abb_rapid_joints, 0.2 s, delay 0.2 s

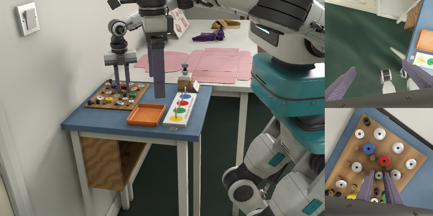R joints 99 39 -123 62 -70 70 -78, 578 -361 23, 0 0 -100, -100 -8 0, 26. L joints 118 33 -99 87 -67 98 -126, 481 166 258, 0 0 -100, 0 -100 0, 128. Torso joints 281. Base. Camera 544 917 561, -9 -89 -45, -99 12 -4
T_ROB_R: MoveAbsJ [99.4,39.4,-122.7,61.8,-70.2,70.4,-77.7], vmax, fine, tool0;
T_ROB_R: g_MoveTo 26.2;
T_ROB_L: MoveAbsJ [117.5,33.1,-98.5,87.1,-67.4,97.9,-126.2], vmax, fine, tool0;
T_ROB_L: g_MoveTo 128.0;
Set_torso [280.6];
Set_base [0.0,0.0,0.0];

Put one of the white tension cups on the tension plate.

T_ROB_R: MoveAbsJ [99.5,39.5,-122.8,62.1,-70.2,70.3,-77.0], vmax, fine, tool0;
T_ROB_R: g_MoveTo 17.3;
